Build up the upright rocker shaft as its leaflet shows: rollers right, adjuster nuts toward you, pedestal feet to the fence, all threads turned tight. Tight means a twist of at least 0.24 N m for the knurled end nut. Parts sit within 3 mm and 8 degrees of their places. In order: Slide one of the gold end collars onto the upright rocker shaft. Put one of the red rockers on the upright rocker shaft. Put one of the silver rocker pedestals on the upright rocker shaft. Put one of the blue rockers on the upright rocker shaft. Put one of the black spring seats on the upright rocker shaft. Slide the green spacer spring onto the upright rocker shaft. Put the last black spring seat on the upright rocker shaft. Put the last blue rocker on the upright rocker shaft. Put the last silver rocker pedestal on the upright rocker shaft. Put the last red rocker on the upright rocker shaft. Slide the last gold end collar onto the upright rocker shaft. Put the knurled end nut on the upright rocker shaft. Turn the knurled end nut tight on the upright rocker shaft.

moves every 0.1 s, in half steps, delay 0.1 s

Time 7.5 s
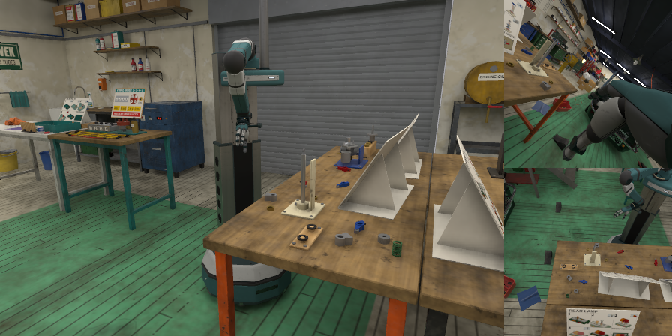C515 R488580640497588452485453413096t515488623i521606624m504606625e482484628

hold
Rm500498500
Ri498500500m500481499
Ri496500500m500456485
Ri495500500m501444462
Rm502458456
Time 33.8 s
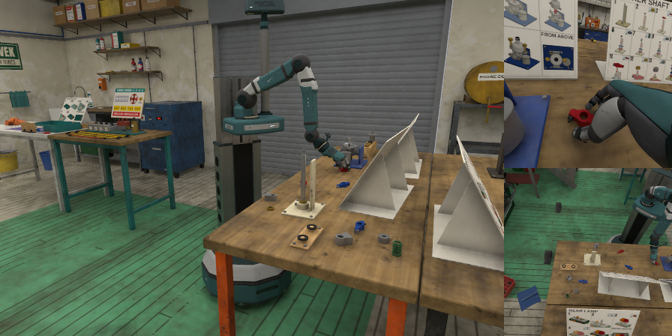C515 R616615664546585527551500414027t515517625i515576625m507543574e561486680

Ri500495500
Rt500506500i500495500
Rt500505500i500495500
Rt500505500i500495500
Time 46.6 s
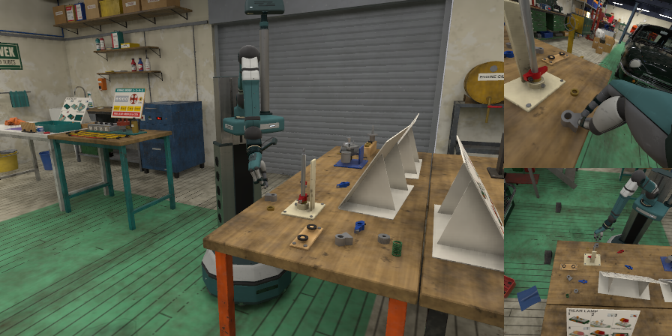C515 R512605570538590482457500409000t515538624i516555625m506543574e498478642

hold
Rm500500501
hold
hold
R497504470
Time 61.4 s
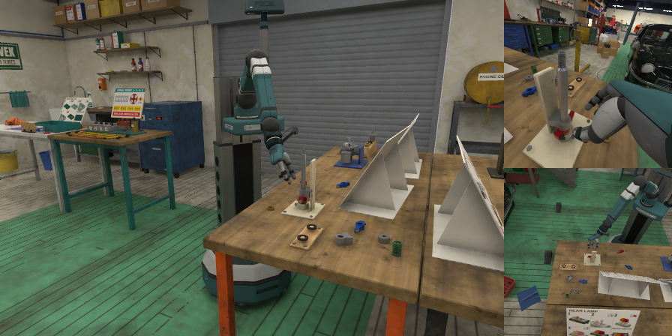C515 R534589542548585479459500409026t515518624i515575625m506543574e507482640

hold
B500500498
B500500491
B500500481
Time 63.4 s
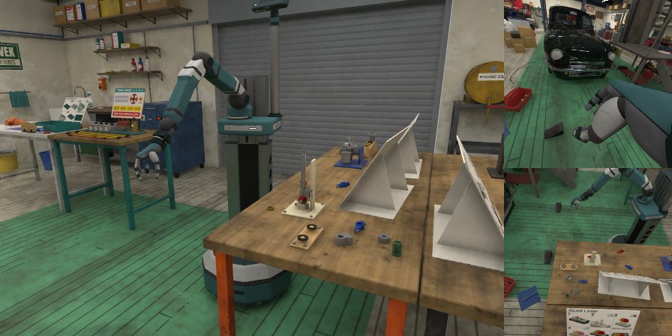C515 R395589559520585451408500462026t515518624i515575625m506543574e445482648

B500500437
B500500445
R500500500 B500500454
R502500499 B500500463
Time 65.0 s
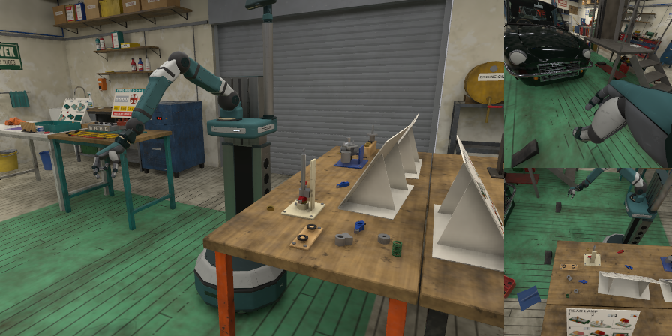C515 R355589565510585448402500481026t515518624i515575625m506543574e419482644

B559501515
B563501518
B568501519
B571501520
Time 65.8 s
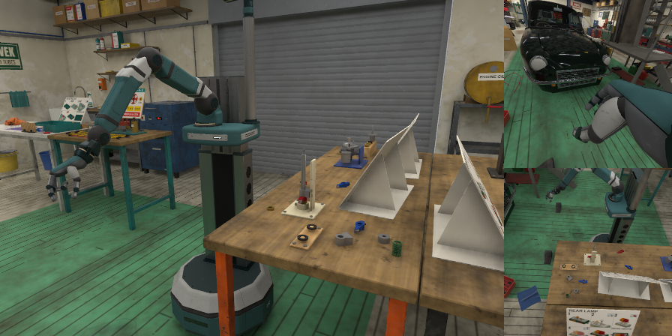C515 R347589501516585450405500470026t515518624i515575625m506543574e402482591

B578502520
B577502521
B576502521
B574501520
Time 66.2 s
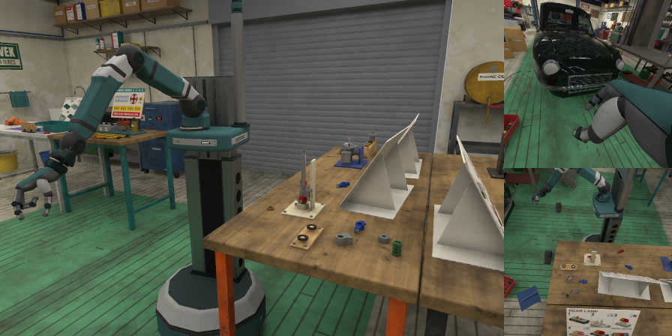C515 R345589465519585451407500464026t515518624i515575625m506543574e395482558

B572501520
B569501520
B566501520
R500500502 B562501517
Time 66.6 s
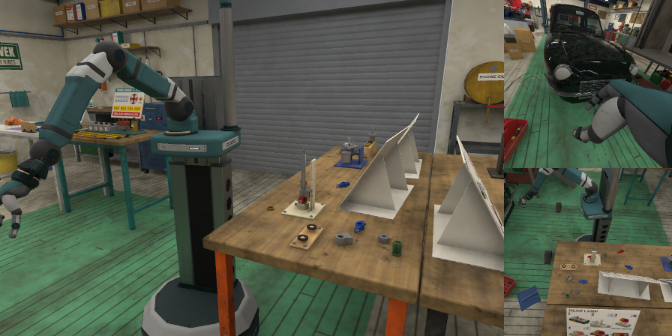C515 R346589432522585452409500459026t515518624i515575625m506543574e390482527

B556501516
R500498502 B552501515
B546501513
B541501511
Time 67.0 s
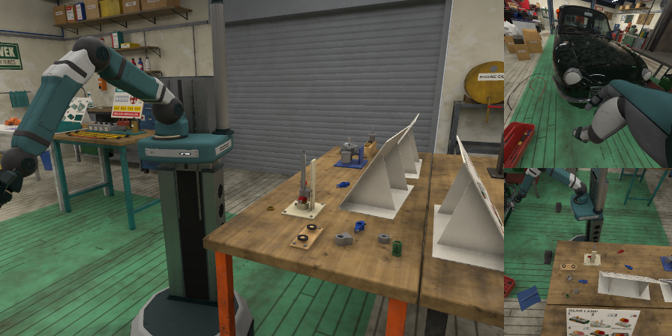C515 R347589406524585453411500455026t515518624i515575625m506543574e387482503

B534501509
B527500507
B520500505
B514500504
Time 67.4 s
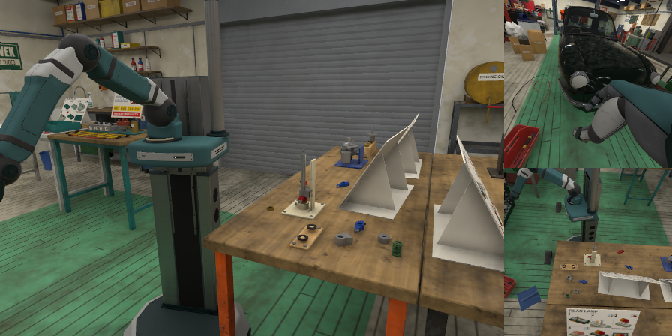C515 R349590391525585454412500452026t515518624i515575625m506543574e386482487

hold
hold
hold
hold
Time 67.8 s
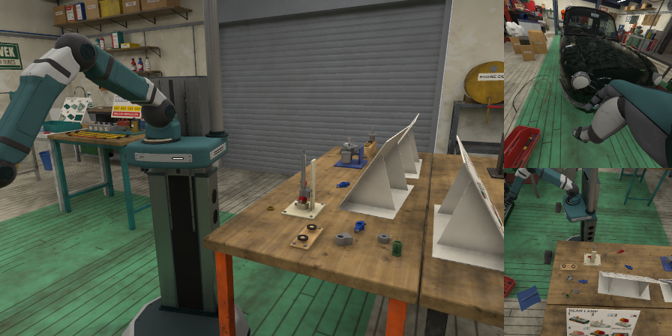C515 R349589389526585454412500452026t515518624i515575625m506543574e386482483

hold
hold
hold
R530502489500494500500t500499500i500501500
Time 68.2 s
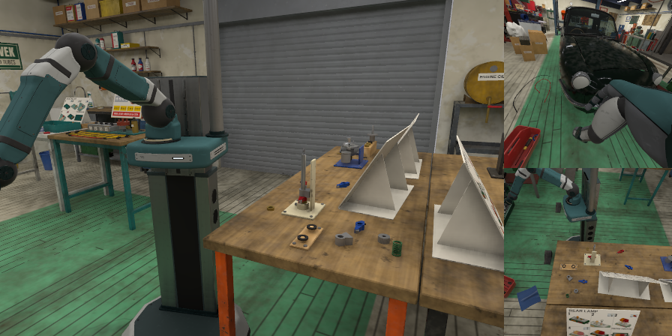C515 R349589389526585454412500452026t515518624i515575625m506543574e386482484

R562504476500488500500
R588506470500484500500i500501500
R599504467500482500500
R607506469500480500500
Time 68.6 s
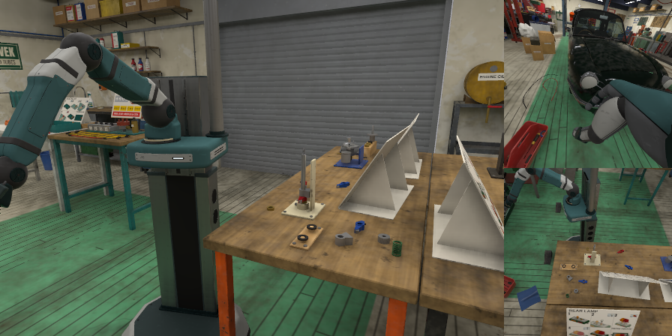C515 R362590384529585456417500445027t515518624i515576625m506543574e390482482

R611506470502480500500
R614506475502480500500
R613506479500480500500
R614506483500482500500
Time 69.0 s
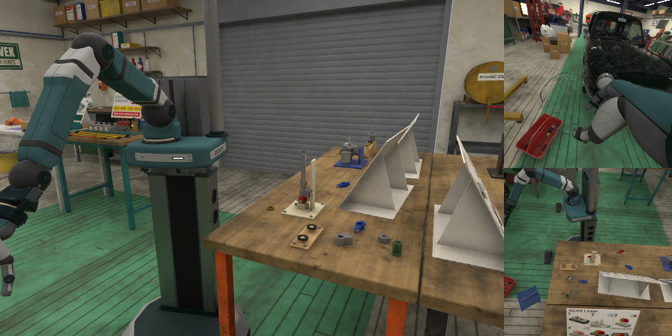C515 R381591379534586461424500435027t515518624i515576625m506543574e399483478

R615506485500482500500
R616506490500480500500
R615506494500480500500
R614506498500480500500
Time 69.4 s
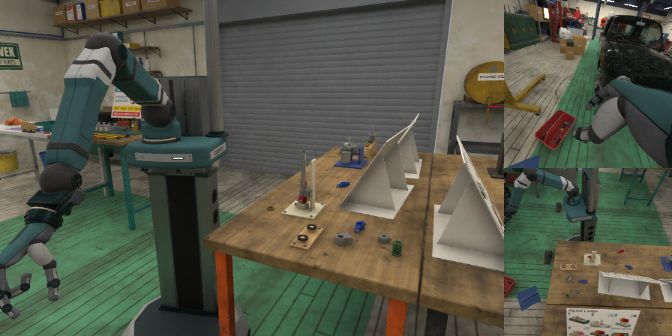C515 R404593376538586466433500425027t515518624i515576625m506543574e409483476

R615506502500482500500
R614506506500482500500
R615506508502480500500
R614506512502480500500
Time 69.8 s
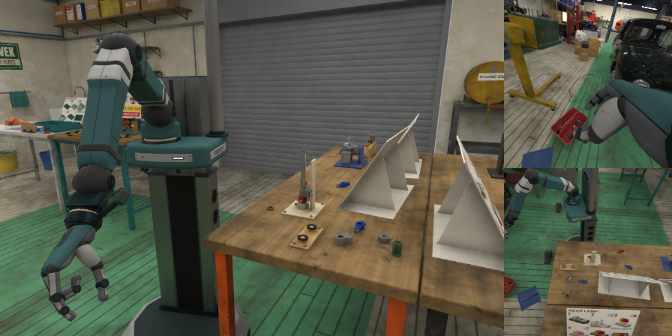C515 R430594377543586472446500416027t515518624i515576625m506543574e418484475

R614506516500480500500
R612506522500480500500
R614506524500480500500
R613506528500480500500
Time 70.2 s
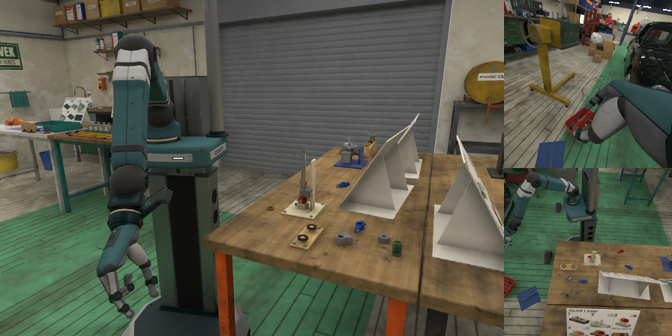C515 R453595381546587479458500409027t515518624i515576625m506543574e428485475

R612506532500482500500
R611506536500480500500
R608506539500480500500
R607506543500480500500
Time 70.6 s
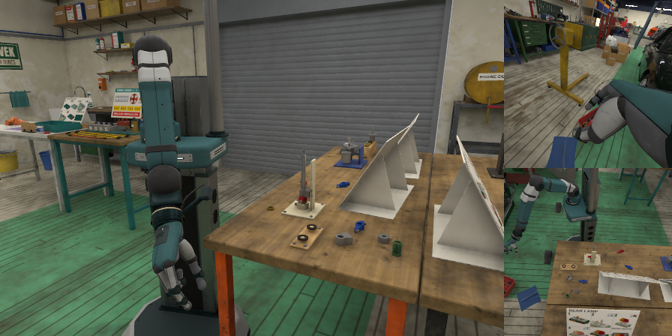C515 R475597387548587485471500404027t515518624i515576625m506543574e438485477

R606506547500480500500
R603506550500480500500
R602506552500482500500
R601506556502480500500
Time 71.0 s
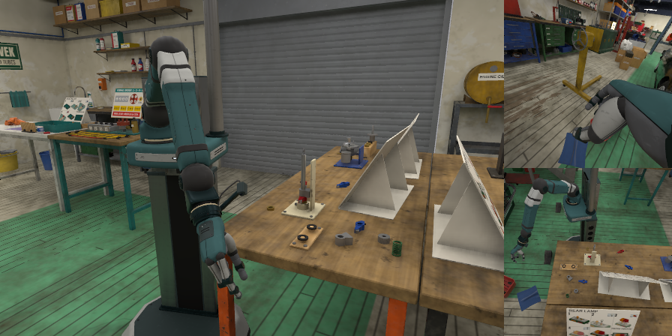C515 R496598397549587492484500401027t515518624i515576625m506543574e448486480

R598506560502480500500
R595506565500480500500
R593506566500480500500
R592506570500480500500
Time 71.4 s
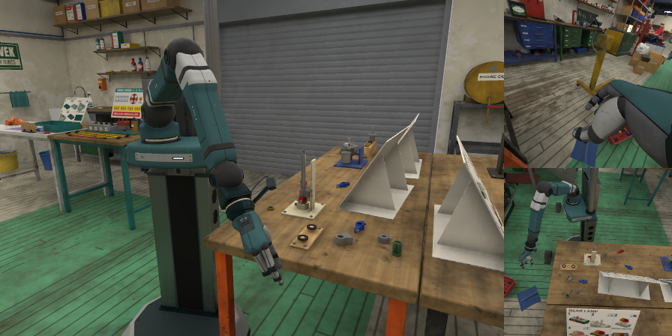C515 R513599407549587498497500400027t515518624i515576625m506543574e457486484

R589504572500480500500
R586504575500480500500
R583504579500480500500
R582506582500480500500
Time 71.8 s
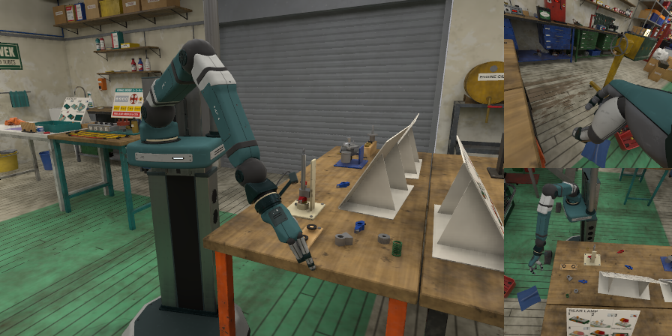C515 R533601424548588506512500401027t515518624i515576625m506543574e465487490

R580506586500480500500
R575506587500480500500
R573506588500482500500
R570506592500482500500
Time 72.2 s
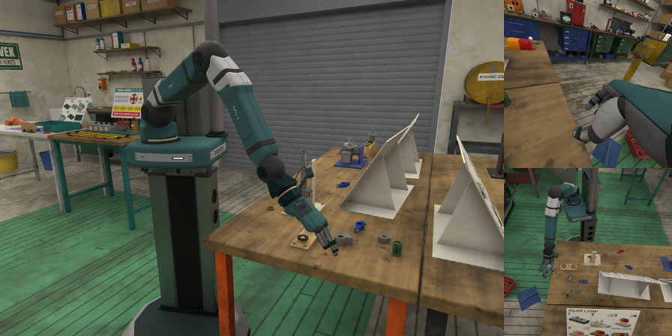C515 R548602441546588512526500403027t515518624i515576625m506543574e473488497

R567506595500480500500
R562506598500480500500
R560506598500480500500
R555506600500480500500
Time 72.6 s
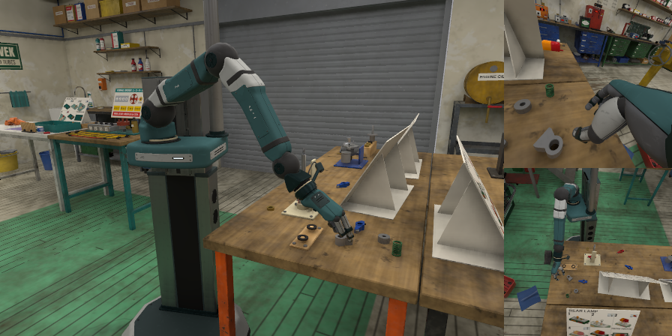C515 R561603460544588518539500408027t515518624i515576625m506543574e480488505

R553506602500480500500
R549506603500480500500
R545504600500482500500
R534504585502484500500
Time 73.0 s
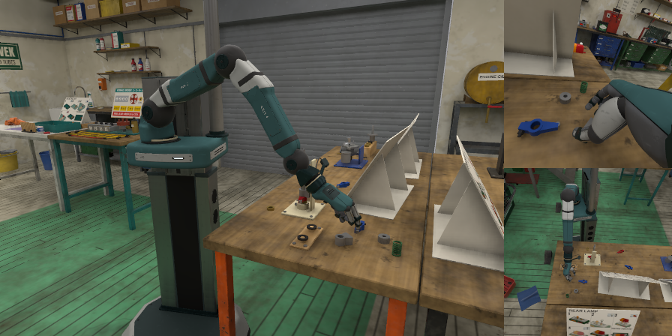C515 R572605480541588524552499414027t515518624i515576625m506543574e486489513

R523502564500488500500
R515502541500492500500
R507500522
hold
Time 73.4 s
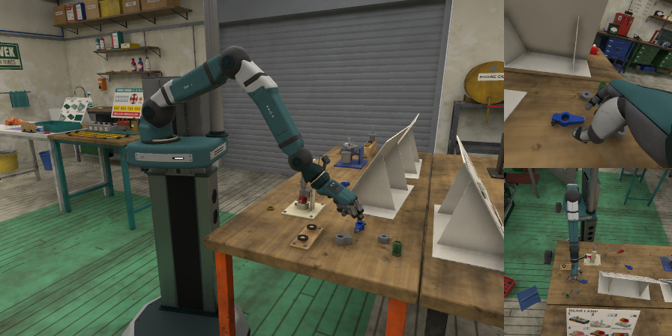C515 R576605491538588527558500418027t515518624i515576625m506543574e488489519

hold
hold
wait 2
R522514512500496500500
R540530520500494500500
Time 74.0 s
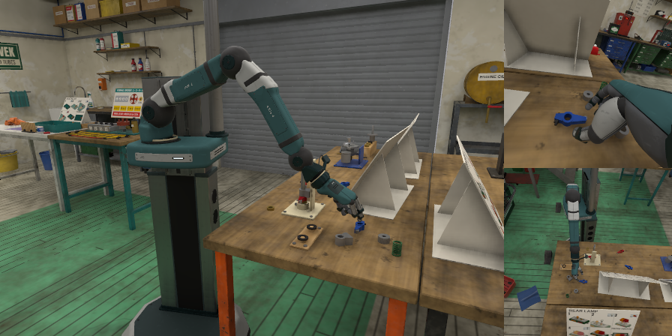C515 R576605492538588527558500419027t515518624i515576625m506543574e489489519

R540542522500494500500
R527540515500496500500
R512528509
R507516504
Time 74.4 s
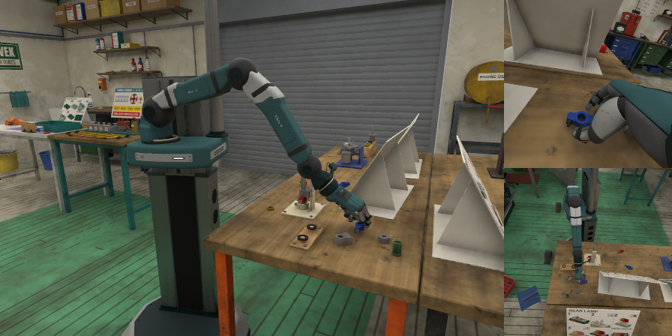C515 R584613496537588529561500421027t515518624i515576625m506543574e493498521

R504508501
R500502500
hold
hold
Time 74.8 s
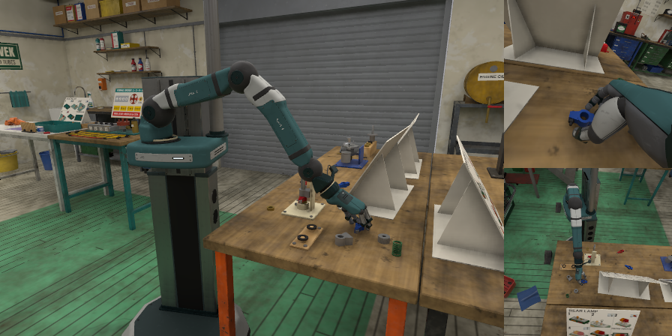C515 R584615497537588529561500421027t515518624i515576625m506543574e494500521

hold
R498500500t500505500i500495500
hold
R498500500t500505500i500495500
Rt500504500i500495500
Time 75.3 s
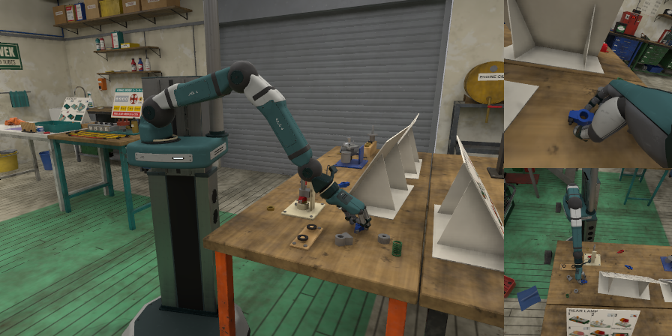C515 R584615496537588529561500421021t515522624i515572625m506543574e494500521

Rt500504500i500495500
Rt500504500i500495500
Rt500504500i500494500
Rt500504500i500494500
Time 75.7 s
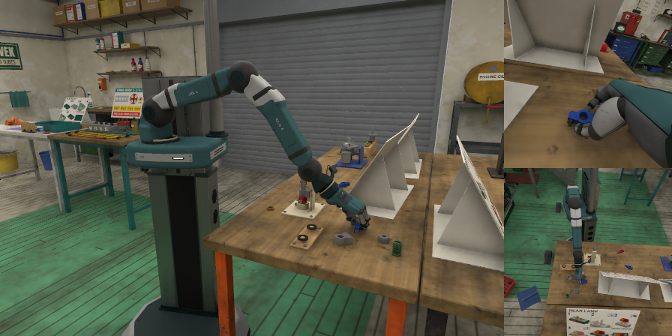C515 R584615496537588529561500421015t515525624i515567626m506543574e494500521

Rt500501500i500498500
Rt501507498i501492497m500500499
Rt501515496i502485495m500500497
Rt502520494i503481493
Rm500500497
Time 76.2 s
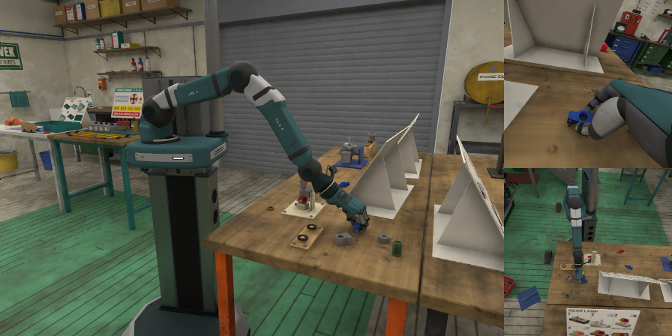C515 R584615496537588529561500421012t515527624i515564625m507543573e494500521

Rt501520494i503481494m500500497
Rm500500497
Rm500500497
hold
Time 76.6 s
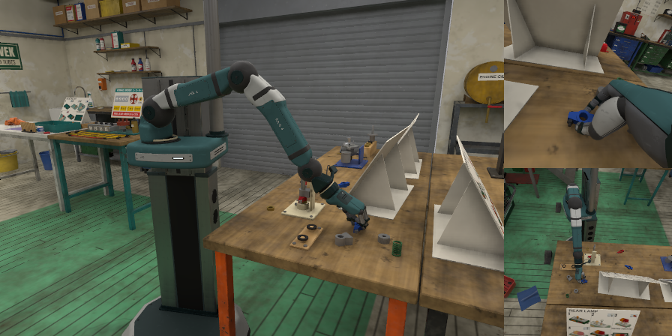C515 R584615496537588529561500421011t515528624i515564625m507544569e494500521

Rt502520494m500500497
R498486500
R498462500m500500497
R496432501
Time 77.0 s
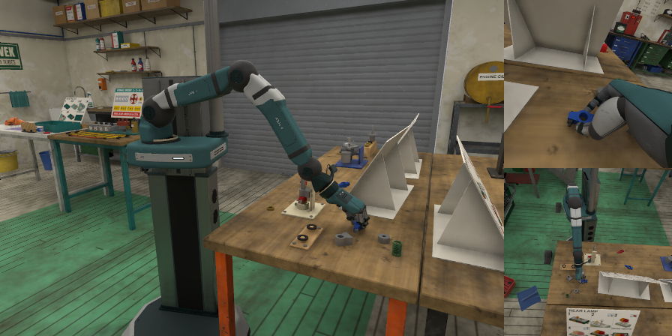C515 R584613496537588529561500421011t515528624i515564625m507544565e494499521

R487410501
R473398501500502500500m500501498
R458398504502504499500
R447402505502506499500
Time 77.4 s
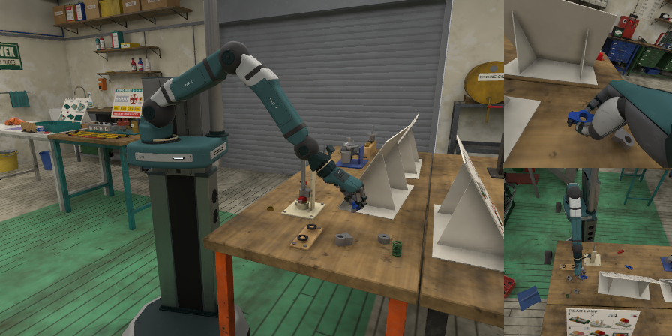C515 R580595496538588528560500420011t515528624i515564625m507544563e488486522

R443404506502506499500
R443404506502504499500
R445404507502504499500
R444404509502504499500
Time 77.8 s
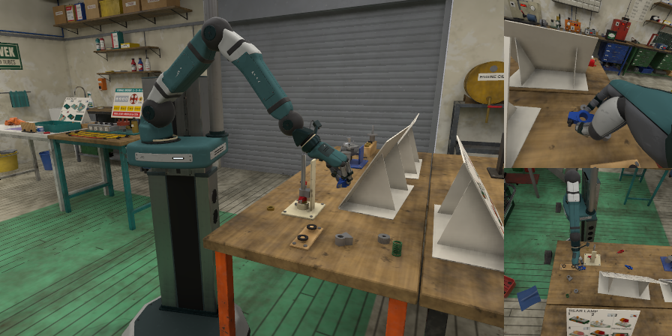C515 R569575497541587528557500418012t515528624i515564625m507545562e475468526

R444404509502504499500
R442404508502504499500
R444402509502506499500
R444402509
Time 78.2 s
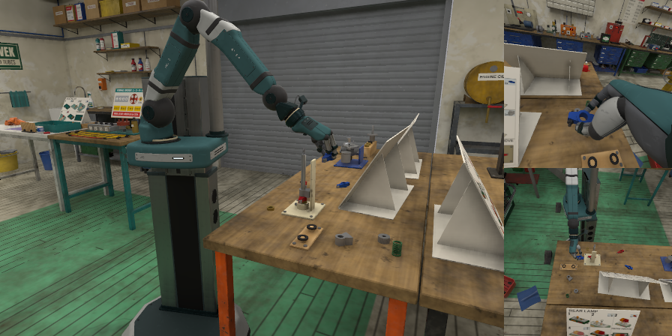C515 R557555499544586527554499416012t515528624i515564625m507545562e459454532

R446404509502504500500
R452416509502504499500
R464436505502504499500
R476458504
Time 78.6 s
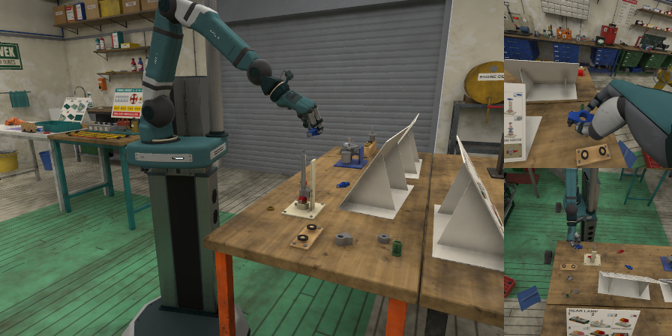C515 R547537500546585527551500414012t515528624i515564625m507545562e441446539

R487476503
R493488502
hold
R500498500
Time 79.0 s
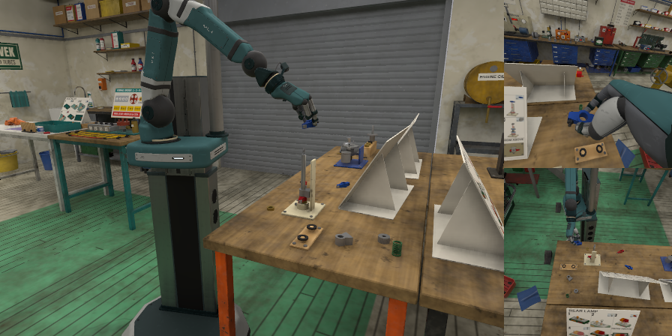C515 R544533501546585527551500414012t515528624i515564625m507545562e434444541

hold
R500500500500500500500
B498500498
B490500493
B479500486
B468501478
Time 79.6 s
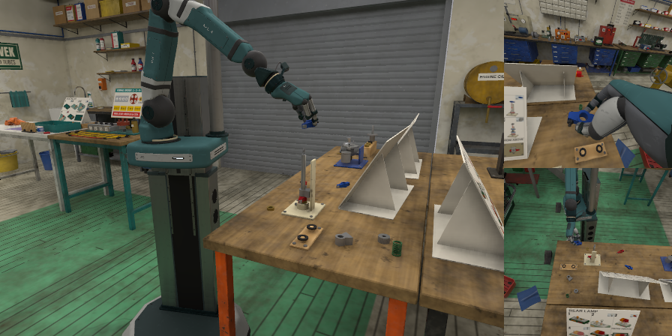C515 R544533501546585527550500413012t515528624i515564625m507545562e435444542

R499498504 B457501471
B448502466
B441502461
B435503457
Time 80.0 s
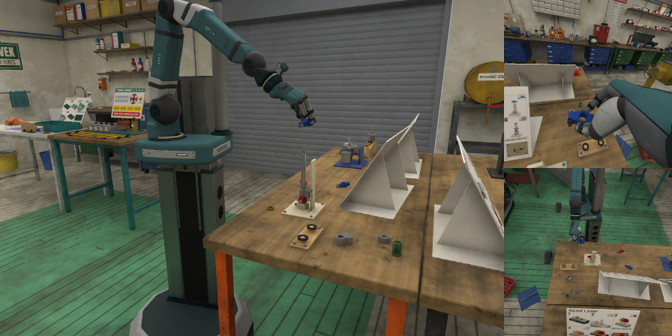C515 R543533508548585523543500410012t515528624i515564625m507545562e437444557

R500500498 B431503455
B429503453
B428503453
B430503454
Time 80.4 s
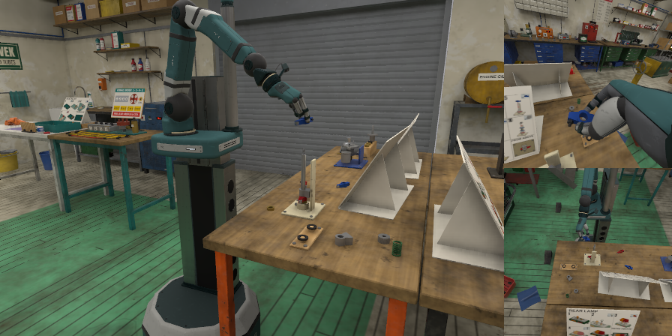C515 R542533518550585518533500406012t515528624i515564625m507545562e443444582

B434503457
B440502461
B447502466
B456501471
